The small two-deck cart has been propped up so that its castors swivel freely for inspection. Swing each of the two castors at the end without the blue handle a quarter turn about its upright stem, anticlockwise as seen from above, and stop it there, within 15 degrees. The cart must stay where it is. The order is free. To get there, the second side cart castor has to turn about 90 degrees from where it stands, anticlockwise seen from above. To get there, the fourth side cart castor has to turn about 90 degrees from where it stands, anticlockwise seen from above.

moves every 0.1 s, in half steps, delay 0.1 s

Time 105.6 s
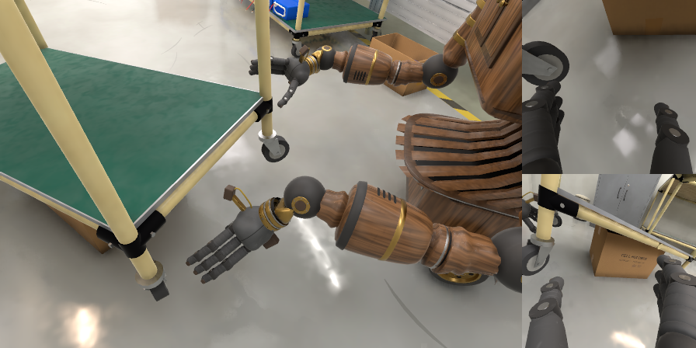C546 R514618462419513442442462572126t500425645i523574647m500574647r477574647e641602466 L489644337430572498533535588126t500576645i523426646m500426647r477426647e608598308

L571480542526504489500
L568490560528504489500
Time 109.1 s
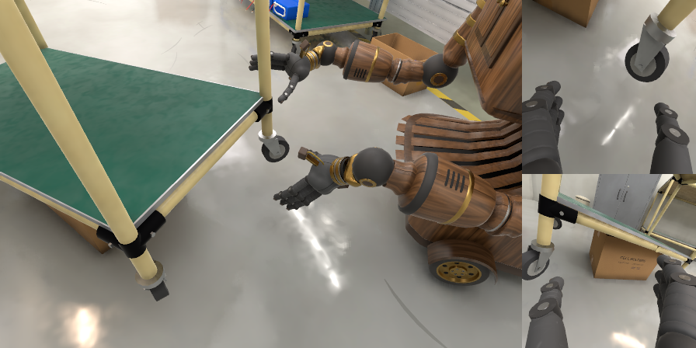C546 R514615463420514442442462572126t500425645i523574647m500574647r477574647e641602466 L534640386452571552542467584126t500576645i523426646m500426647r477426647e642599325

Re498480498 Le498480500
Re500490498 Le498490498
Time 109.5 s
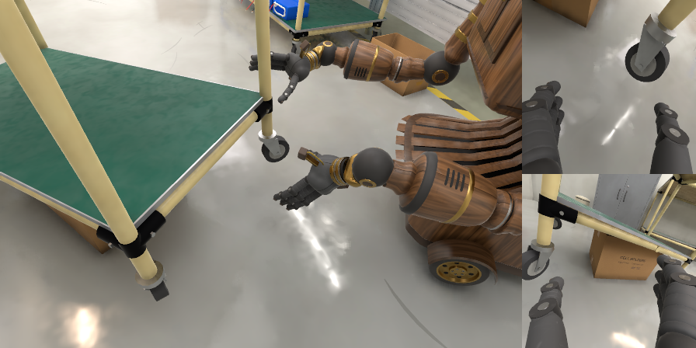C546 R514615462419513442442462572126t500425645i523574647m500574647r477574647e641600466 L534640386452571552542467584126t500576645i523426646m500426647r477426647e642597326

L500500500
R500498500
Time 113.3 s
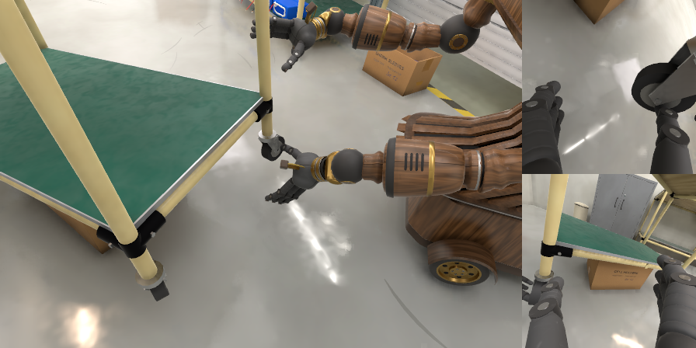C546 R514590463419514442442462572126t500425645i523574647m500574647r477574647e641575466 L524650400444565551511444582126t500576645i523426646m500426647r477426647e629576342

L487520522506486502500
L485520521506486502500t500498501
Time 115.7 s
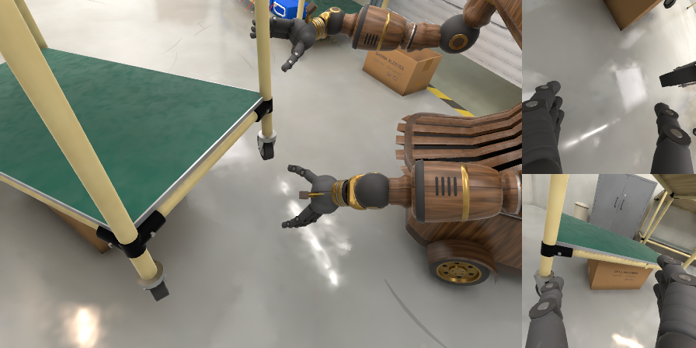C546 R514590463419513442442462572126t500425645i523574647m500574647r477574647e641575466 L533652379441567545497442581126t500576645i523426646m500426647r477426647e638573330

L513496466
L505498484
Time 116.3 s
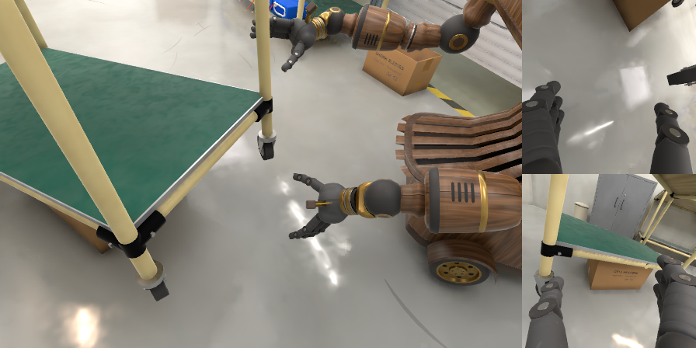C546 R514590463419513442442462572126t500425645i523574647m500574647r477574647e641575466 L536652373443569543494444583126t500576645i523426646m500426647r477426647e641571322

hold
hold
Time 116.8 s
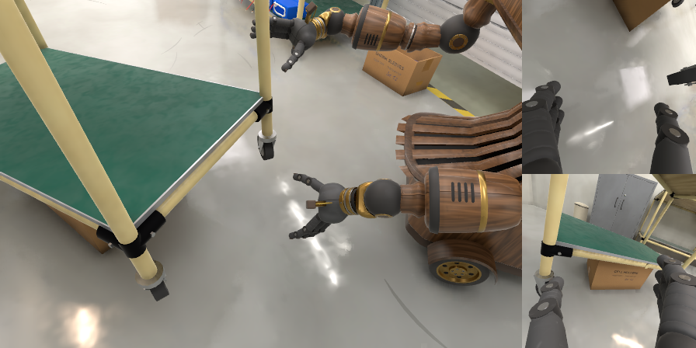C546 R514590463419514442442462572126t500425645i523574647m500574647r477574647e641575466 L536652373442569543494444583126t500576645i523426646m500426647r477426647e641571322

done
